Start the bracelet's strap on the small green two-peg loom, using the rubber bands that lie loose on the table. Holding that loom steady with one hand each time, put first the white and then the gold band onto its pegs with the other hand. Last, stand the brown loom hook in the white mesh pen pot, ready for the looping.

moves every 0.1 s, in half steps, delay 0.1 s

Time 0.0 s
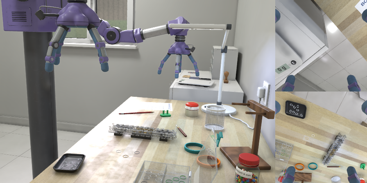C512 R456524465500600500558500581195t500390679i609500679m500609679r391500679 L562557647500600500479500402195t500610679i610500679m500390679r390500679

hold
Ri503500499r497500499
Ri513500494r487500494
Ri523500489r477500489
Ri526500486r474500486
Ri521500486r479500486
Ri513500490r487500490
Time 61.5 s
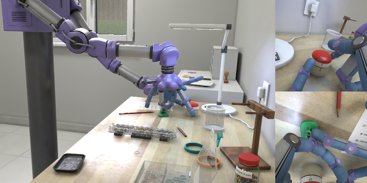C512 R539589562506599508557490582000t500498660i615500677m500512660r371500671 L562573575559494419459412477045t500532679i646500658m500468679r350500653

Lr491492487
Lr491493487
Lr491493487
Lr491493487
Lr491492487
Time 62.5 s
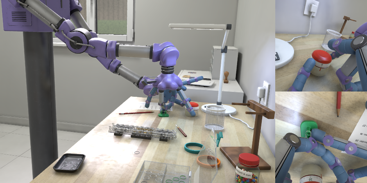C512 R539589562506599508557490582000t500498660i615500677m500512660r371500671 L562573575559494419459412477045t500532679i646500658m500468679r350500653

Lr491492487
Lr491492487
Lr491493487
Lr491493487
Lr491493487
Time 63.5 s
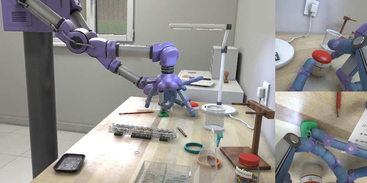C512 R539589562506599508557490582000t500498660i615500677m500512660r371500671 L562573575559494419459412477045t500532679i646500658m500468679r350500653

R512488466497506503500 Lr491492487
R513490441495508503500 Lr491492487
R504498423495510505500 Lr491493487
R499504410493512506500 Lr491493487
R498506408493512506500 Lr491493487
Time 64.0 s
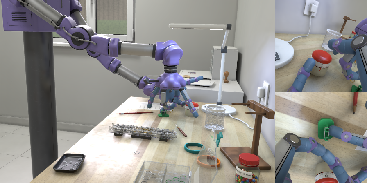C512 R541587551503600505562494578000t500498660i615500677m500512660r371500671 L562573575559494419459412477045t500532679i646500658m500468679r350500653

R496518425495508505500 Lr491492487
R493530444497506503500 Lr491492487
R490532465 Lr491493487
R489526478t500505496 Lr491493487
R493518489t500502498i505500498m500492495r497500498 Lr491493487
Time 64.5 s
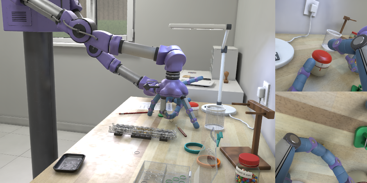C512 R539592534500600501567499574000t500498660i616500677m500512660r371500671 L562573575559494419459412477045t500532679i646500658m500468679r350500653

R495514495t500494501i511498494m500498499r490500492 Lr491492487
Rt500489502i518497489m500502502r488499491 Lr491492487
R496512501496498499500t500488502i516497491m500504502r492499493 Lr491492487
Rt500492502i514498491r492499493 Lr491493487
R502500501i513499490r492500493 Lr491493487
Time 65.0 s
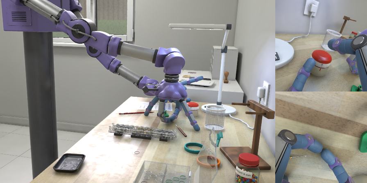C512 R538594532500600501568500574006t500488662i633501667m500513662r362500665 L562573575559494419459412477045t500532679i646500658m500468679r350500653

Rr493500494 Lr491493487
Lr491492487
R500498500 Lr491492487
R500494500 Lr491492487
R500490500 Lr491493487
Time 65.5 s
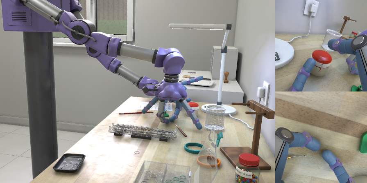C512 R538594532500600500567500574012t500484663i646500658m500516663r354500657 L562573575559494419459412477045t500532679i646500658m500468679r350500653

R502484500 Lr491493487
R502476500 Lr491493487
R502470500 Lr491492487
R500478500 Lr491492487
Lr491493487
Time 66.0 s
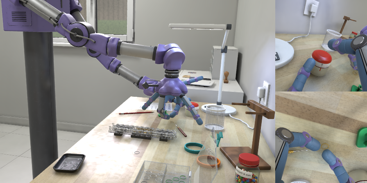C512 R538589532500600500567500574012t500484663i646500657m500516663r354500657 L562573575559494419459412477045t500532679i646500658m500468679r350500653

Lr491493487
Lr491493487
Lr491492487
R498500507502500500500 Lr491492487
R493498524505496495500 Lr491493487
R490492544508494490500 Lr491493487
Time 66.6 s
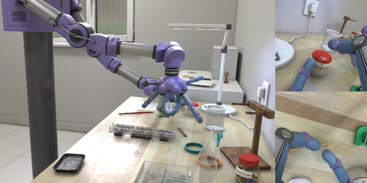C512 R538588532500600501567499574012t500484663i646500657m500516663r354500657 L562573575559494419459412477045t500532679i646500658m500468679r350500653

R492482562508490484500 Lr491493487
R498476568508490484500 Lr491492487
R505480573508492492500 Lr491492487
R513486565506496501500 Lr491493487
R515492552503498505500 Lr491493487
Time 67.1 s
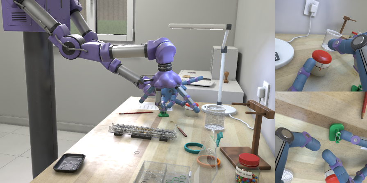C512 R537583548511599508561487578012t500484663i646500657m500516663r354500657 L562573575559494419459412477045t500532679i646500658m500468679r350500653

R512496532502500508500 Lr491493487
R508498515 Lr491492487
Lr491492487
Lr491492487
Lr491493487
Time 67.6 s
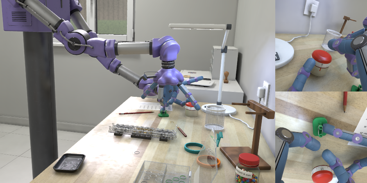C512 R539582556507599510561488578012t500484663i646500657m500516663r354500657 L562573575559494419459412477045t500532679i646500658m500468679r350500653

Lr491493487
R502508489498494500500 Lr491493487
R501516477495488503500 Lr491493487
R500524473495484505500 Lr491492487
R498526482497482503500 Lr491492487
R493528487498484500500 Lr491493487
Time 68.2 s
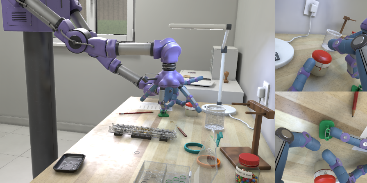C512 R539585552504600508555491583012t500484663i646500657m500516663r354500657 L562573575559494419459412477045t500532679i646500658m500468679r350500653

R491528490500488498500 Lr491493487
R494524491 Lr491493487
R497518495500498500500 Lr491492487
R498512500 Lr491492487
R497506503 Lr491492487
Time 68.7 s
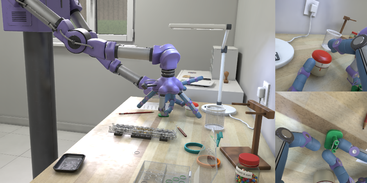C512 R537591550504600507548492588012t500484663i646500657m500516663r354500657 L562573575559494419459412477045t500532679i646500658m500468679r350500653

R498502507 Lr491493487
R501500506 Lr491493487
R504500507 Lr491493487
R504502507 Lr491492487
R502502508 Lr491492487
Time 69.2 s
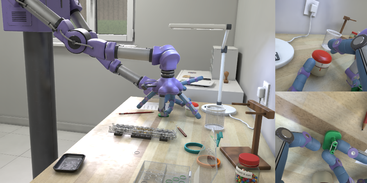C512 R537592551504600507548492588012t500484663i646500657m500515662r354500657 L562573575559494419459412477045t500532679i646500658m500468679r350500653

R502500508m500501501 Lr491493487
R500500508 Lr491493487
R500500508 Lr491493487
R498502509 Lr491492487
R498502507 Lr491492487
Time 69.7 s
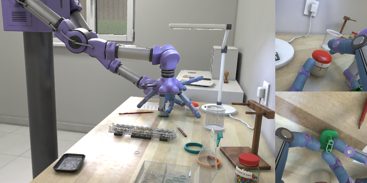C512 R537592553504600507548492588012t500484663i646500657m500516663r354500657 L562573575559494419459412477045t500532679i646500658m500468679r350500653

R499500504 Lr491492487
R500500502 Lr491493487
Rm501500501 Lr491493487
Rm501500500 Lr491493487
Lr491492487
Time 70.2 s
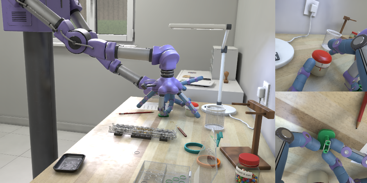C512 R537592554504600507548492588012t500484663i646500657m500516663r354500657 L562573575559494419459412477045t500532679i646500658m500468679r350500653

Lr491492487
Lr491493487
R501502498 Lr491493487
R501504498 Lr491493487
Lr491492487
R500504500 Lr491492487
R504502499 Lr491492487
R506498501m499500500 Lr491493487
